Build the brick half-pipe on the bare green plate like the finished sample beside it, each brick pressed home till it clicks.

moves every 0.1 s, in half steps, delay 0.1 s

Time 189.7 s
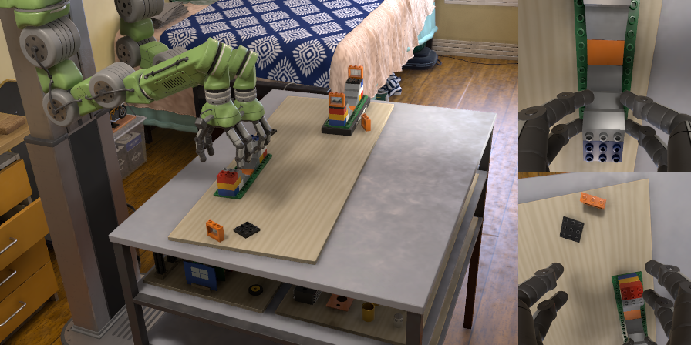C529 R465685612500600500413500549108t518439649i518563649m482563649r482437649e398646642 L478712678500600500406500534037t518528645i518475645m482470646r482529646e422665729

Lt500501500
Li500501500
Lt500499500i500501500
hold
Lt500487497i500518495m500522495r500479495
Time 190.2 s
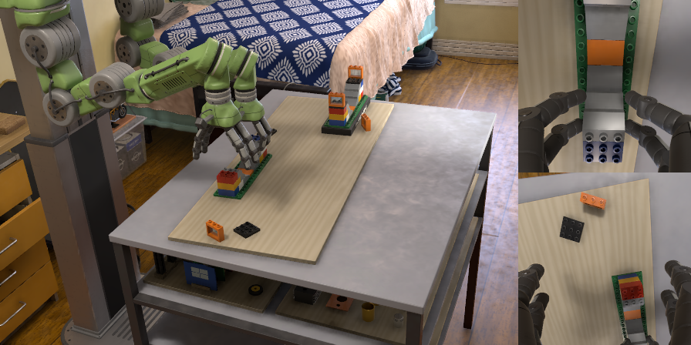C529 R465685612500600500413500549126t518426647i518574647m482574647r482425647e398646642 L478712678500600500406500534040t518528646i518473646m482470645r482529646e422665729

Rt500508500i500495500m500495500r500506500 L497508502t500490498i500515496m500519496r500482496
Rt500512500i500489500m500489500r500512500 L497504502t500501500i500501499m500507499r500494499
Rt500511500i500489500m500489500r500512500 L498502501t500517503i500480503m500494501r500508501
Rt500509499i500490499m500490499r500511499 L498500501t500521503i500474504m500489501r500512501
Rt500506500i500490500m500490500r500511500 L498498501m500488501r500513501
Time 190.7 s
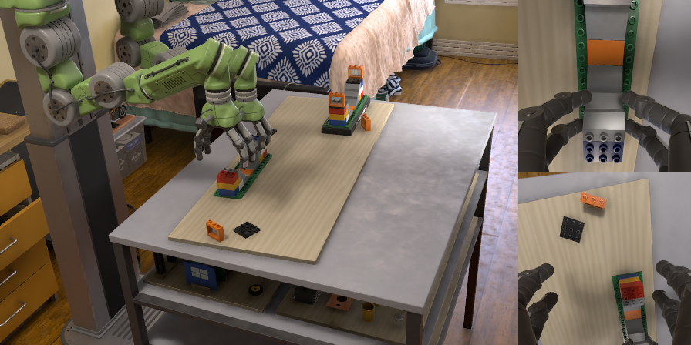C529 R466685612500600500413500549106t518439647i518561647m482562647r482439647e398646642 L478712678499600500406499534049t518534647i518469646m482466646r482534646e422665729

Rt500505500i500490500m500489500r500511500 L498494501499498498500r500508501
Rt500505500i500489500m500488500r500512500 L500484504499500498500m500497500r500503500
Rt500506500i500489500m500489500r500512499e505506497 L502466511
Rt500507500i500489496m500489495r500512494 L515458531500506500500
Rt500508500i500489491m500488490r500512489 L530464559500512500500
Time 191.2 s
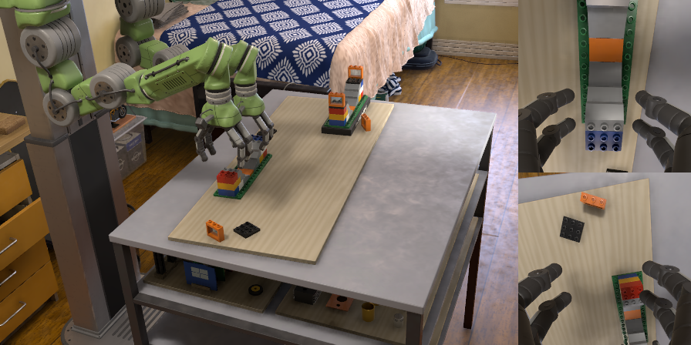C529 R465685612500600500413500549081t518448647i518545646m482545646r482457645e398646642 L479707681500600500407500535065t518541647i518459647m482459647r482541647e422662730

Rt500508499i500492491m500495495r500505493 L543472584500518500500
Rt500508495i500495493m500496493r500503494 L551478603500522500500
R500502500t500509492i500498496m500498496 L552482612500522500500
R501508494500504500500 L548484614502522499500
R504516488500506500500t500505493 L544486614502524499500
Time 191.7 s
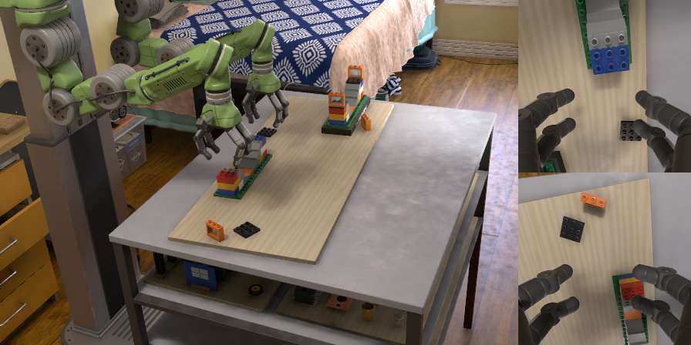C529 R466686611500600500413500550058t518462640i518536636m482536636r482464636e399647642 L493701707500600499415500552065t518541647i518459647m482459647r482541647e425661738

R505522482500508500500t500505499i500493498m500493498r500507498 L540486616502524499500
R506526480500510500500t500499501i500500499m500500499r500500499 L536484617502524499500
R509530477500512500500t500501500i500498500m500498500r500502500 L533482619502524499500
R511532476500512500500t500499498i500503501m500503501r500497501 L530482618502522499500
R511532476499510498500t500501497 L525484619503522501500
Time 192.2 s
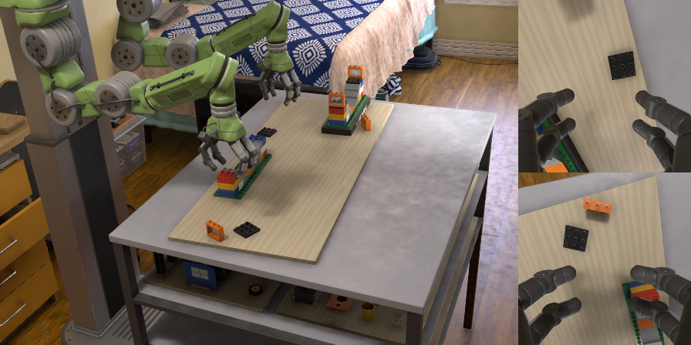C529 R469694606500600501418499557053t518465637i518534635m482534635r482466635e402652638 L503697738500600499428501570065t518541647i518459647m482459647r482541647e430660746

R508532476499510498500 L519484620503524501500
R510532475500512500500t500500499i500501500 L515482621502524499500
R510532475500512500500m500501500r500499500 L511482623502524499500
R510532475499512498500 L509484622502524499500
R510532475499512498500 L503484621502524499500
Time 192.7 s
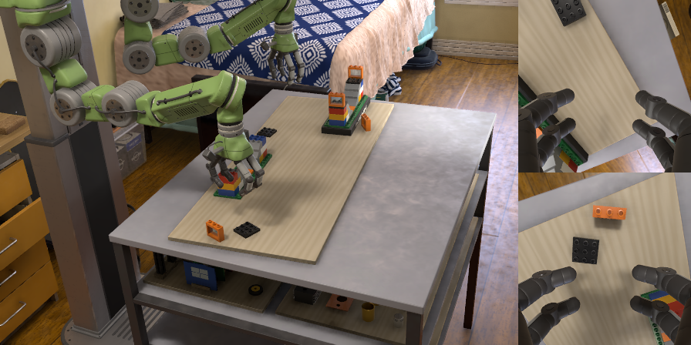C529 R472703599500600501425499566055t518465635i518536636m482535636r482465636e406657634 L508693771499600499446500584065t518541647i518459647m482459647r482541647e437657757

R508534476499512498500 L499482621502524499500
R508532476499512498500 L494482622502524499500e519476549
R510532475499510498500 L491482621502522499500e518468550
R508534479499510498500 L489482621502522499500e514466553
R504540483500508500500 L484484621502522499500e514466555
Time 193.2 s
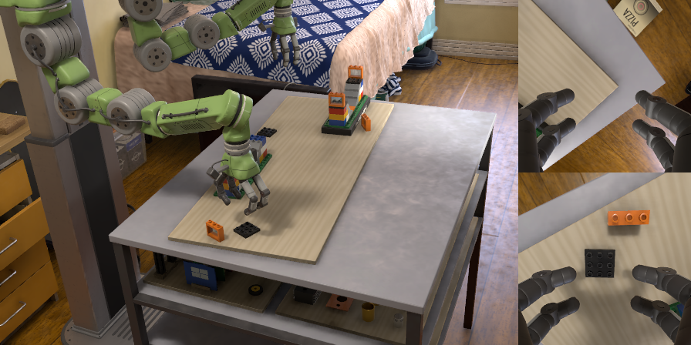C529 R475712593500600500432500573055t518465635i518536636m482536636r482464636e409660631 L507689803499600499465501594065t518541647i518459647m482459647r482541647e442650771

R502538489 L482484613503522498500e513470554
R500534496499502498500e505510497 L481486597503518498500e512482549
R497526499 L483488574502514499500e511494540
R496518498 L488490552502510499500
R496510498 L492494529502506499500
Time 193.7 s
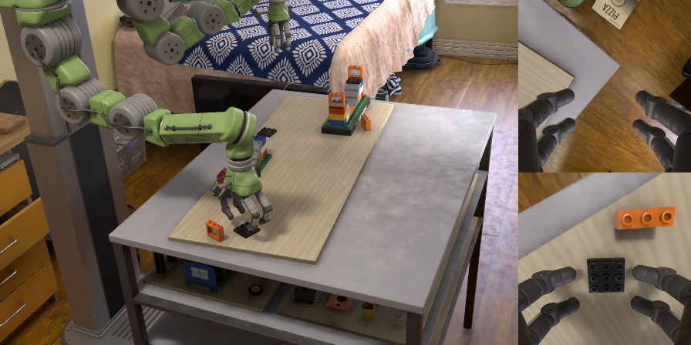C529 R476721592500600500434500575055t518465635i518536636m482536636r482464636e409664630 L503686827500600499480501598066t518541647i518459647m482459647r482541647e445645783

L495494510
hold
hold
hold
hold
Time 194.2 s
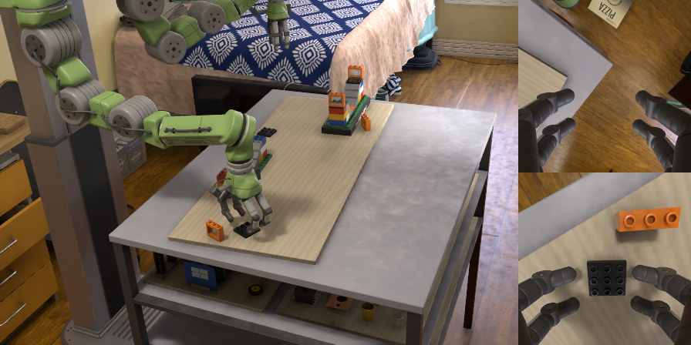C529 R476721591500600500434500575055t518465635i518536636m482536636r482464636e409664630 L503686829500600500481500598066t518541647i518459647m482459647r482541647e445645784

hold
R498500501
R498500501
R498498501
hold
L496498498
R497500499e500488500
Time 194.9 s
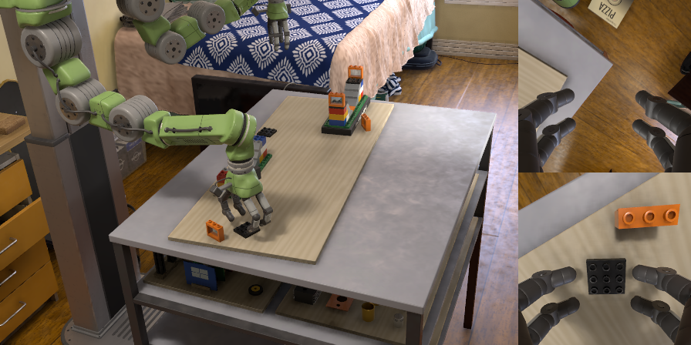C529 R476721592500600500434500575055t518465635i518536636m482536636r482464636e409664630 L503686829500600500481500598066t518541647i518459647m482459647r482541647e445646784

R496508500e500492500
R494518502e500504500 Le502498499
R495524503
R498520501
R497516499
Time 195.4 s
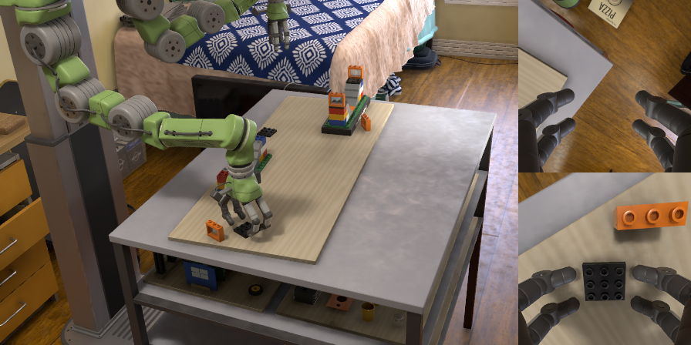C529 R476725592500600500434500575055t518465635i518536636m482536636r482464636e409664631 L503686829500600500481500598066t518541647i518459647m482459647r482541647e445645784

R497508499
R497502499
hold
R496500500
hold
R497500499t500502497i500497496m500497496r500503496
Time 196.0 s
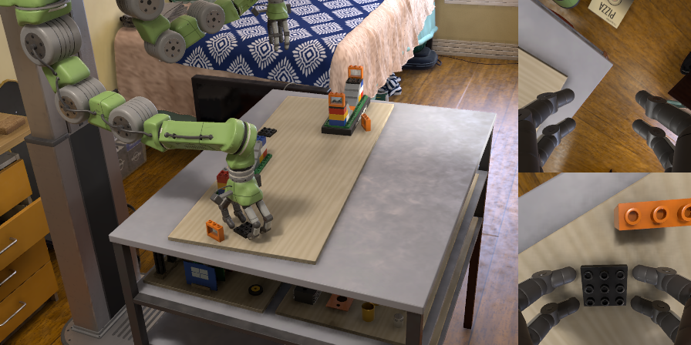C529 R476727592500600500434500575055t518465635i518535636m482536636r482464636e408665631 L503686829500600500481500598066t518541647i518459647m482459647r482541647e445645784

R497504499t500508495i500492495m500492495r500508495
R497508499t500511496i500488496m500488496r500512496
R497508499i500489498m500489498r500511498
R497506499t500495503i500498499m500498499r500501499
Rt500497503i500493497m500494497r500505497
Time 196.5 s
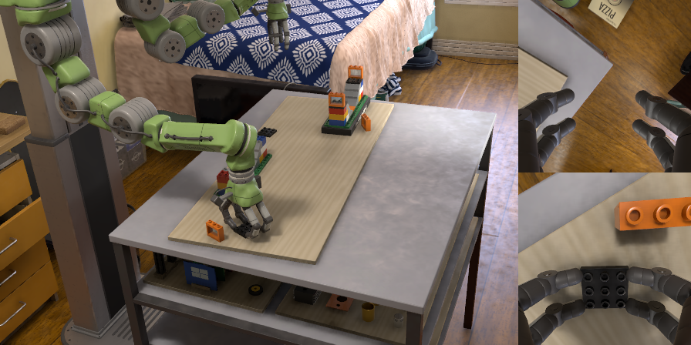C529 R476727592500600500434500575040t518472632i518529632m482529632r482472632e409665631 L503686829500600500481500598066t518541647i518459647m482459647r482541647e445645784

Rt500498502i500494497
Rt500501501i500495498m500496498
hold
R496506498i500496499r500505499
Rt500501500m500496499
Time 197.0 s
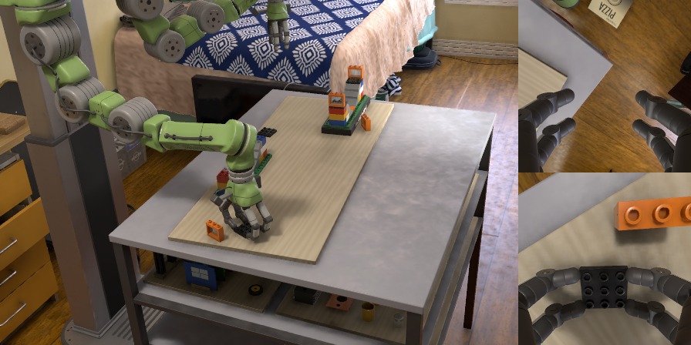C529 R476728592500600500434501575042t518469633i518528630m482528630r482472630e409666631 L503686829500600500481500598066t518541647i518459647m482459647r482541647e445645784

R496502498
R495486503
R493468511503496501500
R488456534503488501500t500502500m500496499
R480452558500482500500i500496499m500495499r500506498
R475450580500476500500t500503499i500495499r500507498
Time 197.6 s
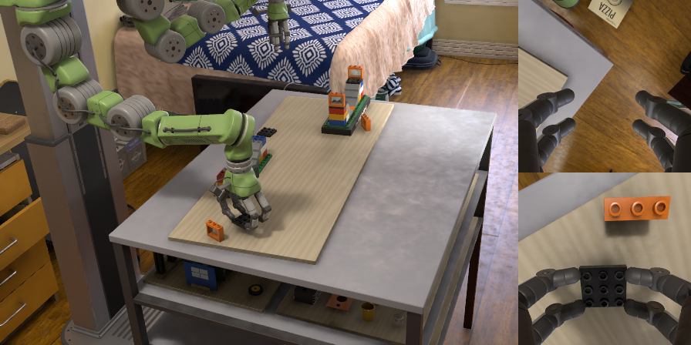C529 R474720599500600500428500570041t518470634i518527630m482527630r482471631e405665635 L503686828500600500481500598066t518541647i518459647m482459647r482541647e445645784

R473448588500474500500
R474448590501472502500i500494498m500494498r500508497
R474452590501470502500t500503499
R473460593501470502500
R471472596501470502500
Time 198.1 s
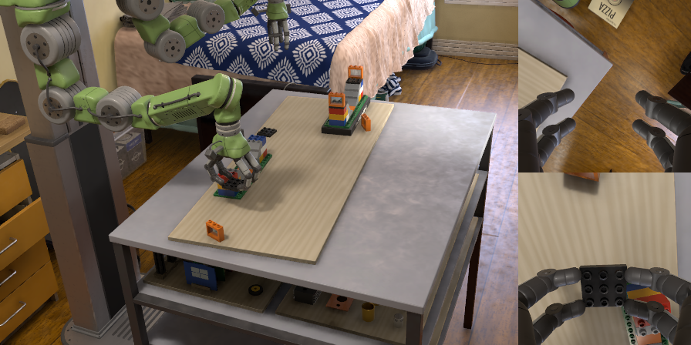C529 R468707623501600500413501549041t518470633i518527631m482528631r482472631e396663647 L503686829500600500481500598066t518541647i518459647m482459647r482541647e445645784

R473484585501474502500
R479494568501480502500
R486504542501486502500
R491512520
R496510505503498501500
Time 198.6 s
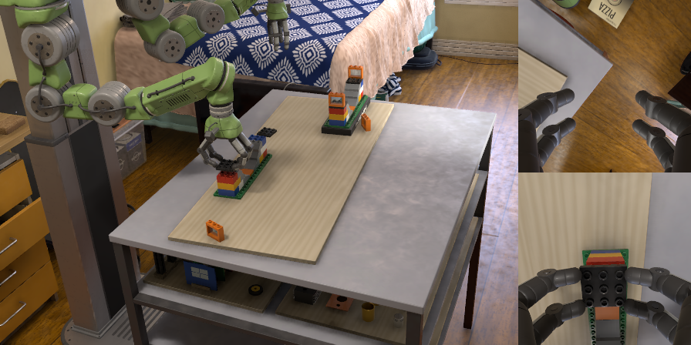C529 R464706639500600499406500534040t518470633i518527631m482528631r482472631e390663653 L503686829500600500481500598066t518541647i518459647m482459647r482541647e445645783

hold
hold
hold
R497504502499502498500
R495510503496502498500
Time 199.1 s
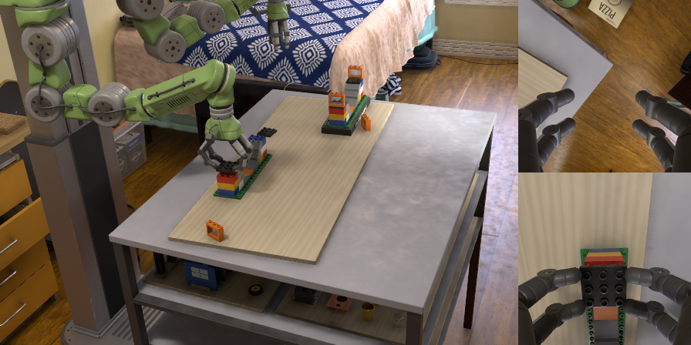C529 R464707639500600500406500535040t518470633i518527631m482528631r482472631e390664653 L503686829500600500481500598066t518541647i518459647m482459647r482541647e445645784

R495514503
R496512500
R497508499
R498506497
hold
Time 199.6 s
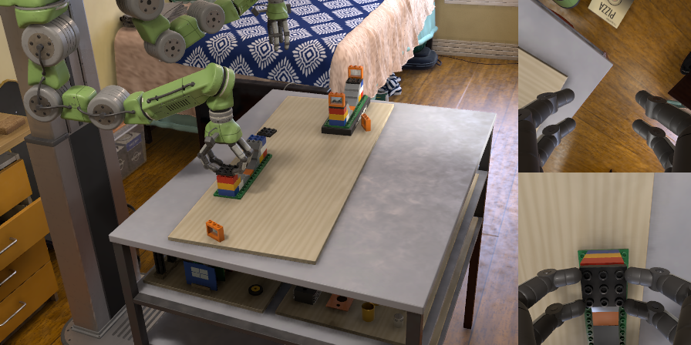C529 R463710639501600499406501535040t518471633i518527631m482528631r482472631e389666654 L503686829500600500481500598066t518541647i518459647m482459647r482541647e445645784

R498502497m500494499
R500502500t500502500i500495499m500495499r500507498
R499502503
R498504501
R496508500 L499498498
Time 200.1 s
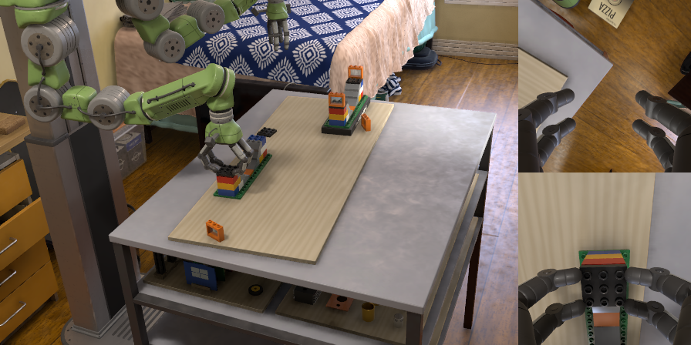C529 R463710639501600499406501535040t518471633i518527631m482528631r482472631e389666654 L503685829500600500481500598066t518541647i518459647m482459647r482541647e445645784

R496514500
R494522502501500502500t500500501i500497499m500497499r500505498
R493528500502500503500
R493534500t500499502i500496498m500496499r500506498
R491536501500500504500
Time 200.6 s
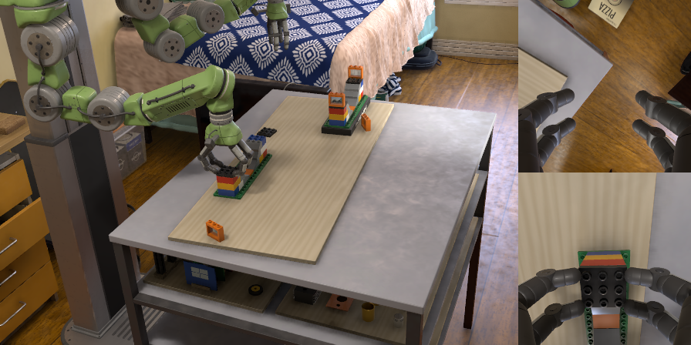C529 R463711639501600499406501535041t518470632i518527629m482528629r482471629e389667654 L503685829500600500481500598066t518541647i518459647m482459647r482541647e445645783

R489538502502500506500
R491538501
hold
Rr500507501
hold
R493534500t500502499i500497501m500497501r500506501
R493524500500500504500t500501500i500499500m500499500r500502500
R496514500499500503500t500499501i500500501m500500501r500500501
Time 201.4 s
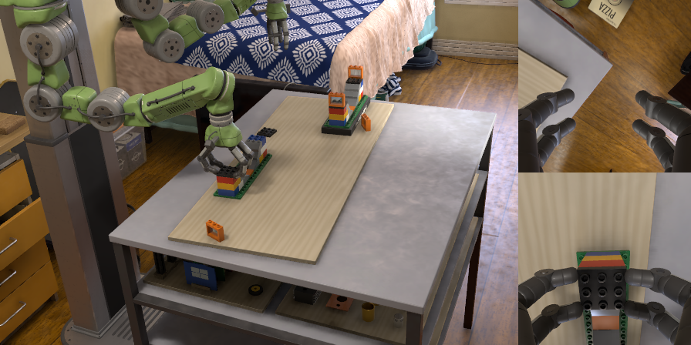C529 R463712639501600499406501535042t518468633i518527628m482527628r482470628e389667653 L503685829500600500481500598066t518541647i518459647m482459647r482541647e445645783

R497508499498500501500t500499502i500501500m500501500r500499503
R497502499500500500500t500497504i500502501m500502501r500498505
R499498498t500497504i500503502m500503503r500497506
R500494500t500498503i500503503r500497506
R499476503t500501500i500503503m500503503
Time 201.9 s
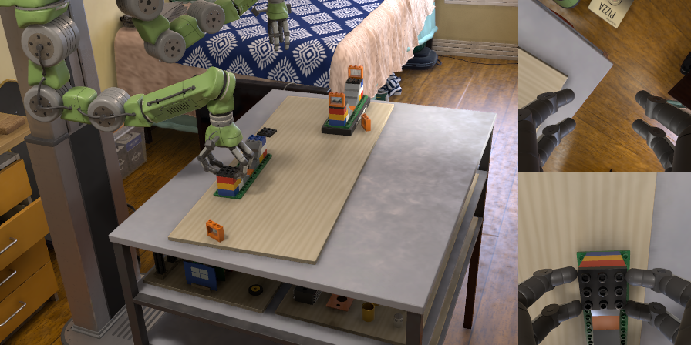C529 R464712639500600499406500535048t518464638i518529628m482529629r482467632e389667654 L503685829500600500481500598066t518541647i518459647m482459647r482541647e445645784

R500460512t500501499i500502501r500500501
R507462541501502502500t500501498i500504504m500504504r500499500
R515478573501504502500t500500498i500504504m500504504r500499500
R525490595500504500500i500504505m500503504
R527498606502504499500r500499501
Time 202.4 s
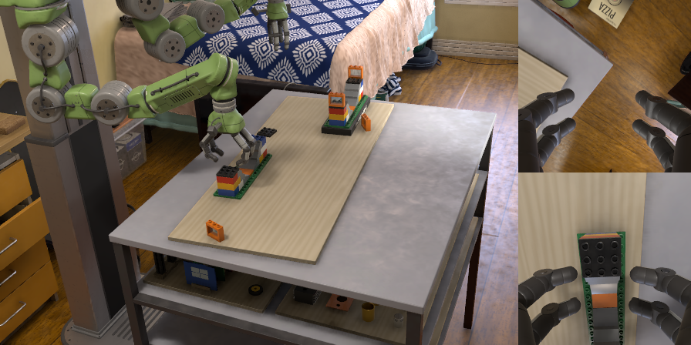C529 R466705650499600500407500537052t518465636i518534634m482535634r482465635e393663658 L503685829500600500481500598066t518541647i518459647m482459647r482541647e445645784

R527502611502506499500i500501501m500501501
R528502612502506499500t500499500
R528502612502504499500
R527502611502504499500
R527502611502506499500
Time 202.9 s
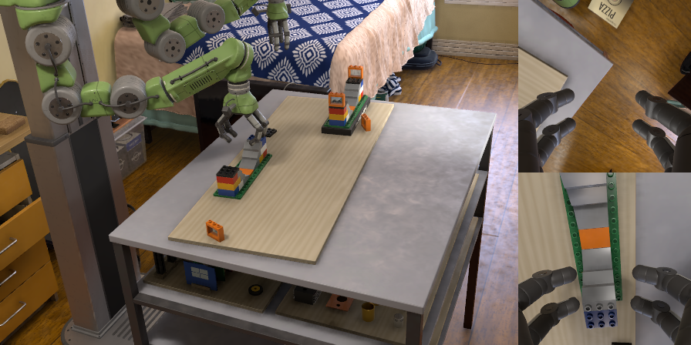C529 R475705680499600500409499541055t518465635i518536635m482536635r482465635e403663669 L503686829500600500481500598066t518541647i518459647m482459647r482541647e445645783

R528504612502506499500
R527514611502504499500
R528524608501504497500
R527534606502506496500
R526540602e535484556
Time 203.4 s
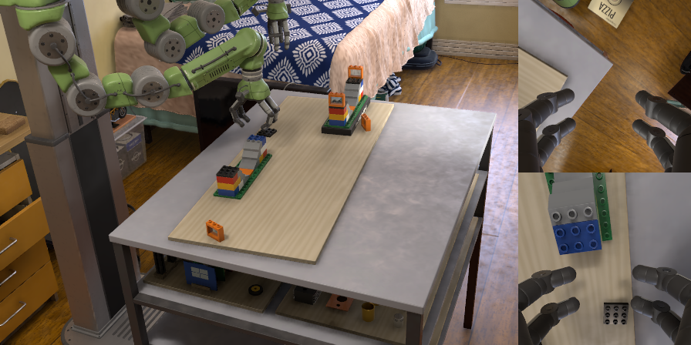C529 R483710710499600499411500545055t518464635i518536635m482536635r482465635e414662683 L503686829500600500481500598066t518541647i518459647m482459647r482541647e444645783

R521538589503504498500
R518534574
R511530547
R506526525501502497500
R500516507
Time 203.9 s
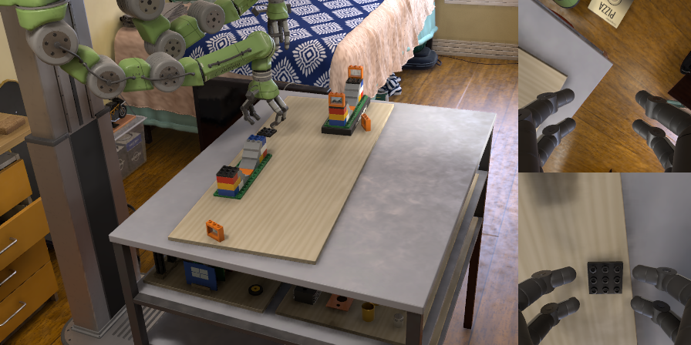C529 R489719730499600499412499548055t518464635i518536635m482536635r482465635e421657693 L503686829500600500481500598066t518541647i518459647m482459647r482541647e444645783

R498504501
hold
R498498497502500499500
hold
R496500498
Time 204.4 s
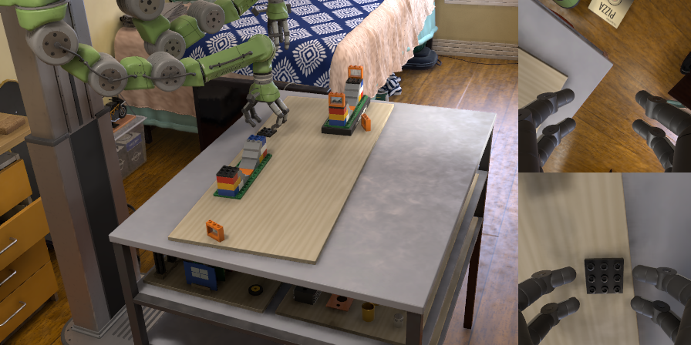C529 R489721730500600500412500548055t518464635i518536635m482536635r482465635e421657693 L503686829500600500481500598066t518541647i518459647m482459647r482541647e444645783

R496508498
R496518498
R496522498
R496520498
R496514498
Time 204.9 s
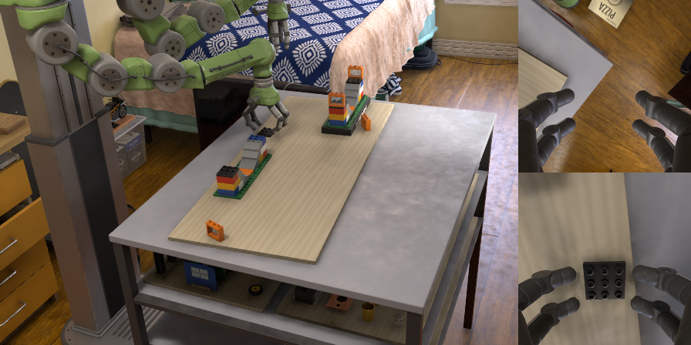C529 R489725730500600500412500548055t518464635i518536635m482536635r482465635e421659693 L503686829500600500481500598066t518541647i518459647m482459647r482541647e444645783

R496508498
R496502498
hold
hold
R497498499
R497500499t500502498i500497496m500497496r500503496
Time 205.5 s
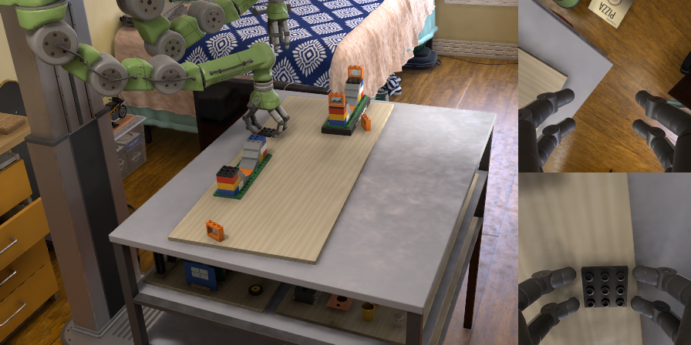C529 R489727730500600500412500548055t518464635i518536635m482536635r482465635e421659693 L503686829500600500481500598066t518541647i518459647m482459647r482541647e444645783

R497504499t500509495i500492495m500491495r500508495
R494508499t500512496i500488496m500488496r500512496
R494506499t500509497i500489498m500489498r500511498
R496504498t500495503i500499499m500499499r500501499
Rt500497502i500494497m500494497r500506497
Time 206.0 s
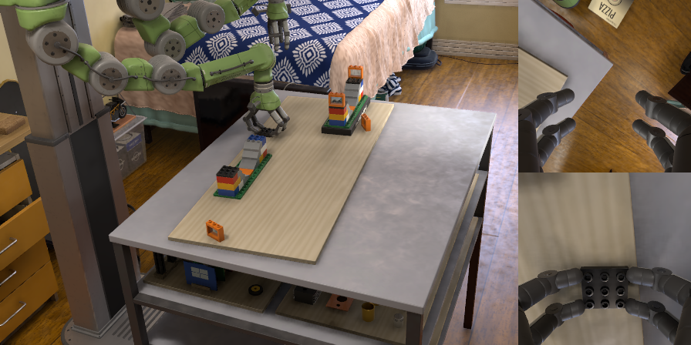C529 R489727730500600500412500548040t518472632i518529632m482528632r482472632e421659693 L503685829500600500481500598066t518541647i518459647m482459647r482541647e444645783

hold
R496506498t500501500i500495498m500495498r500505498
Ri500496499m500496499
hold
hold
R495484492
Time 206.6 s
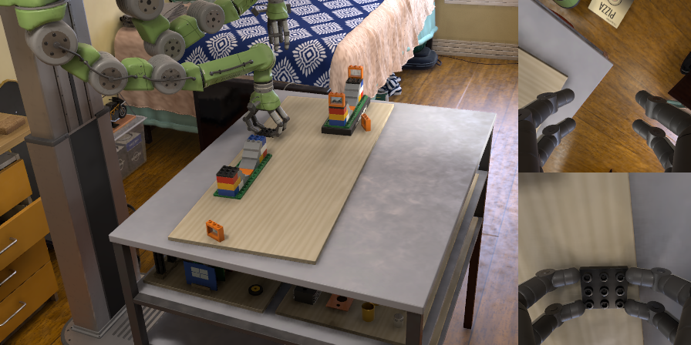C529 R489728730500600500413500548043t518469633i518528630m482528630r482471630e421659693 L503685829500600500481500598066t518541647i518459647m482459647r482541647e445645783

R493462481
R488448455500496500500t500502500m500496499r500506498
R483446428500492500500i500496499m500495499
R480444409500490500500t500503499i500495499m500494498r500507498
R480440397500490500500t500504499m500493498r500508498
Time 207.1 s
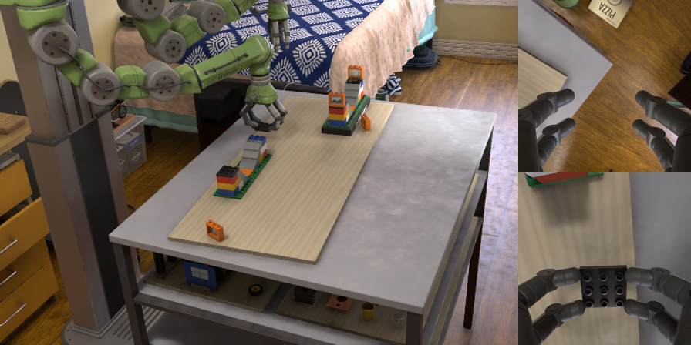C529 R487715717501600501410501544041t518470633i518527630m482528630r482471630e416663685 L503686829500600500481500598066t518541647i518459647m482459647r482541647e444645783

R478444391499488503500i500493498m500492498r500509497
R479450392499488503500t500505498m500491497r500510496
R482468405498490501500i500491497m500490497r500511496
R484484422498492501500t500506498m500489496r500512495
R489500448497494502500t500506498i500490496m500488496r500513495
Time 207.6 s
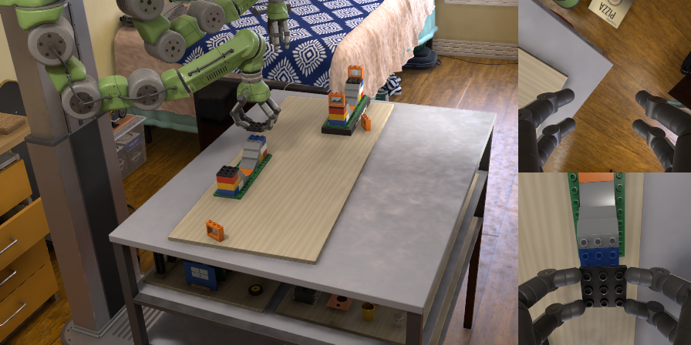C529 R482705691501600501407500536040t518471633i518527631m482527631r482472631e409662672 L503686829500600500481500598066t518541647i518459647m482459647r482541647e445645783

R492510472t500507498i500489496r500514495
R495510489498498501500t500508497i500488495m500487495r500515494
Ri500487495m500486494r500516494
Rt500509497i500486494m500485494r500516493
Ri500485494m500484494r500517493
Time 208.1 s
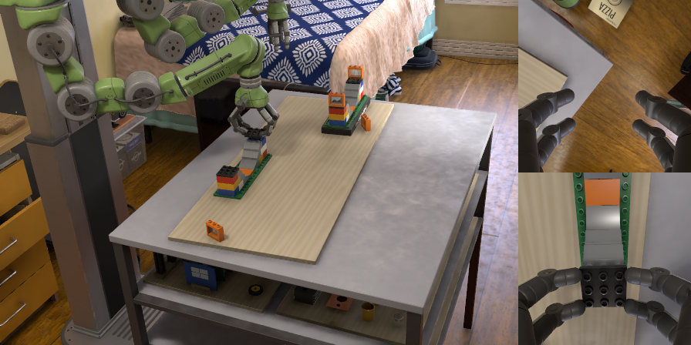C529 R481707688500600500406500534040t518471633i518527631m482528631r482472631e408663671 L503686829500600500481500598066t518541647i518459647m482459647r482541647e445645783

Rt500510496m500483493r500518492
R497504499502502499500t500511496i500484493r500519492
R497510499t500512495i500483492m500482492r500520491
R496512498499502498500
R494512499t500513495i500481492m500480491r500521490
R496508500
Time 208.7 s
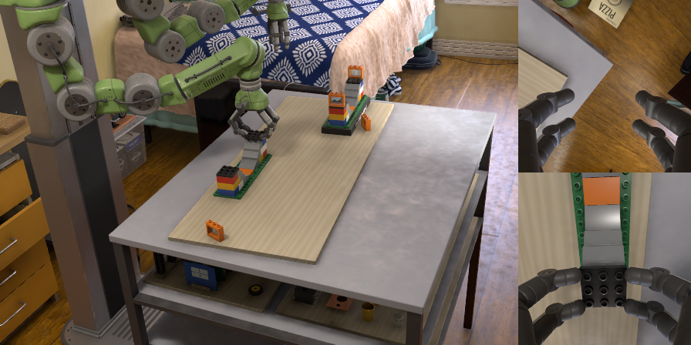C529 R481709688501600500406501535040t518471633i518527631m482528631r482472631e407665671 L503686829500600500481500598066t518541647i518459647m482459647r482541647e445645783

R497506499t500514494i500480491m500478490r500523489
R499502498t500515493i500479490r500524488
R499502498i500478490m500477489
Rt500516492i500477489m500476488r500525487
R498502501
R497504502t500517492i500476488m500475487r500526486
R496508500t500518492i500475488m500474487r500527486
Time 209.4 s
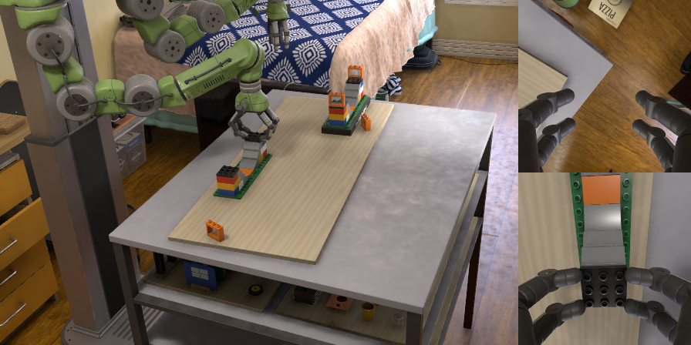C529 R481710688501600500407501535040t518471633i518527631m482528631r482472631e407665671 L503685829500600500481500598066t518541647i518459647m482459647r482541647e445645783

R494514499501500502500t500518491i500474487m500473486r500528485
R494522499
R492530498500500504500t500519491i500473486m500472485r500529484
R492534498t500520490i500472485m500471484r500530483
R489540498t500519493i500471483m500470482r500531482
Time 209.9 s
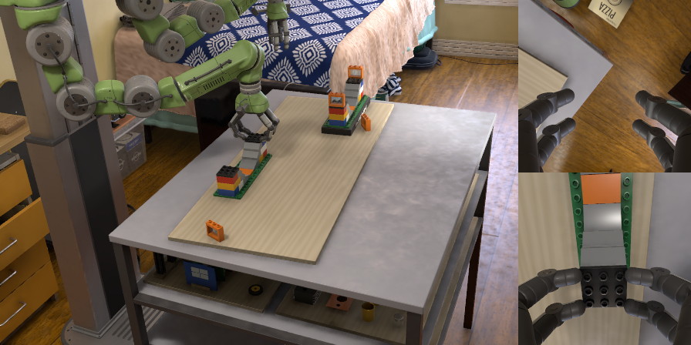C529 R481711688501600500407501536040t518471632i518528630m482528630r482472630e408666671 L503685829500600500481500598066t518541647i518459647m482459647r482541647e445645783

R489546498499500506500i500470482
R489546498t500520493i500469482m500469481r500532481
hold
hold
R492530498502500506500t500517493i500475488m500475487r500527487
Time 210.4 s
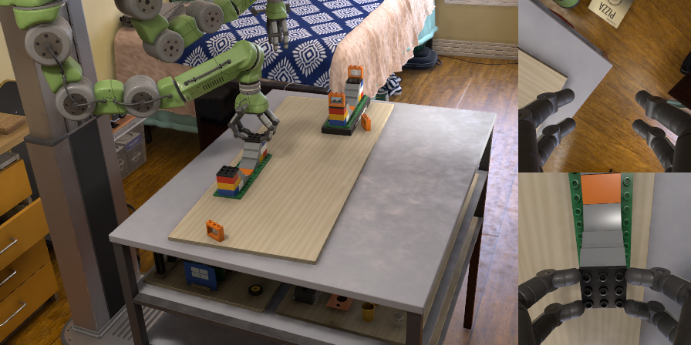C529 R481711688502600500407502535041t518470632i518527629m482528629r482471630e408666671 L502685829500600500481500598066t518541647i518459647m482459647r482541647e445645783

R494518499502500503500t500506499i500490497m500490497r500510497
R496510498t500499500i500500501m500500501r500500501
R497502499t500498500i500501500m500501500r500499500
R497500499501500502500t500497500i500502500m500502500r500498500
R497496499t500497502i500503500m500503500r500497501
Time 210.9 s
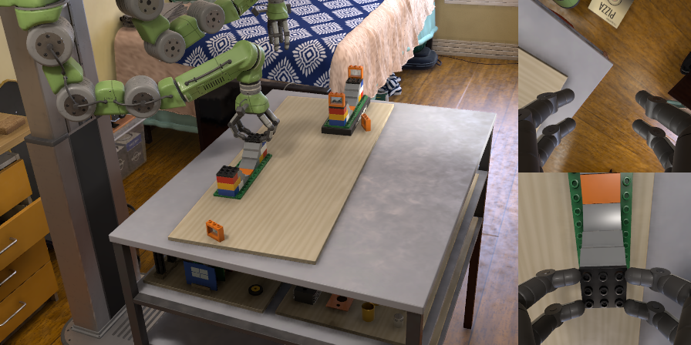C529 R481711688500600500407500536042t518469632i518528630m482528630r482471630e407666671 L503686829500600500481500598066t518541647i518459647m482459647r482541647e445645783

R497486499t500495505i500507506m500507506r500494506
R496474498t500492509i500511512m500511512r500490512
R496468498498500501500t500494509i500510512m500510512r500491511
R497470499m500506507
R497480499t500498503
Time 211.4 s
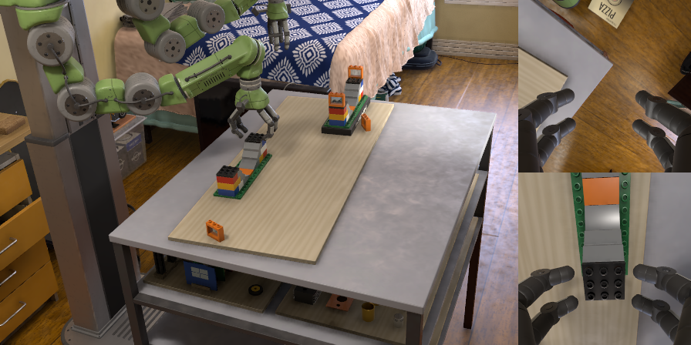C529 R481706688500600500407500535063t518460641i518540641m482540641r482460641e408662671 L503685829500600500481500598066t518541647i518459647m482459647r482541647e444645783

R497492499t500499500
Rt500500499
R497498499t500501499
Ri500501500
Rt500495503i500505502m500505502r500495502
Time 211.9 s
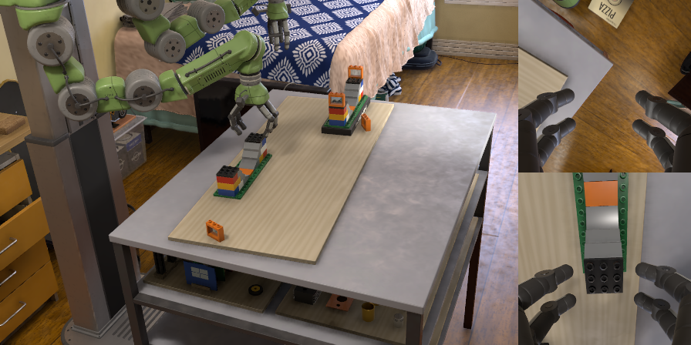C529 R481705688500600500407500536064t518460642i518540643m482541642r482459643e408661671 L503686829500600500481500598066t518541647i518459647m482459647r482541647e445645783

Rt500483506i500516505m500515505r500485505
Rt500473505i500524505m500523505r500474505
Rt500473502i500525503m500524503r500475503
Ri500519499m500519499r500481499
Rt500491499m500511499
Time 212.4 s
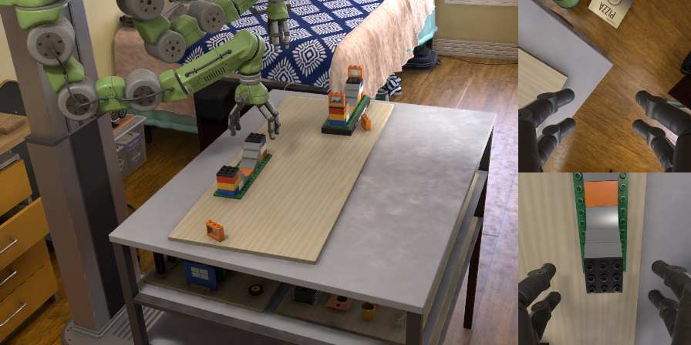C529 R481705688500600500407500535120t518431648i518567648m482566648r482432648e408662671 L503686829500600500481500598066t518541647i518459647m482459647r482541647e445645783

Ri500504499
hold
R497498495t500506500i500497500m500496500r500503500
R493494478502502499500t500512500i500491500m500490500r500509500
R487492456502506499500t500512500i500488500m500488500r500512500
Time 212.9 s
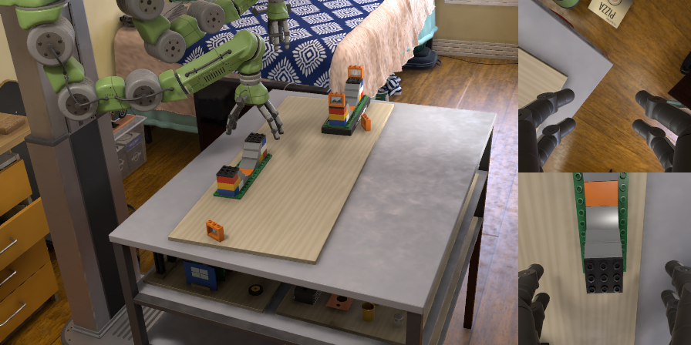C529 R481704687500600500407500536126t518429647i518572647m482572647r482428647e408662670 L503686829500600500481500598066t518541647i518459647m482459647r482541647e445645783

R482490434500508500500t500509500i500489500m500489500r500511500
R479490414500510500500t500506500i500489500m500489500r500511500
R478492398500514500500t500505500i500489500m500489500r500511500
R476494390498514501500t500505499i500489500m500489500r500511500
R473496387498514501500t500506499i500489500m500489500r500511500
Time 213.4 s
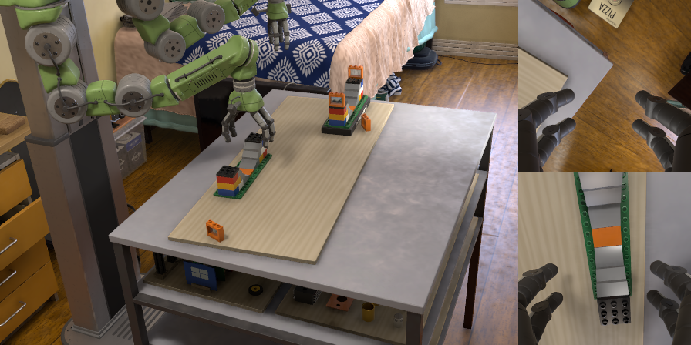C529 R477702666500600501410500545095t518443647i518554647m482554647r482446647e402662661 L503685829500600500481500598066t518541647i518459647m482459647r482541647e445645783

R473496387498516501500t500507500i500495500m500496500r500504500
R473496387500516500500t500508500i500495500m500495500r500504500
R475498386500514500500t500508500i500497500m500497500r500504500
R474498384498514501500t500501500i500492500m500492500r500508500
R472502385498514501500t500513499i500473496m500473496r500527496
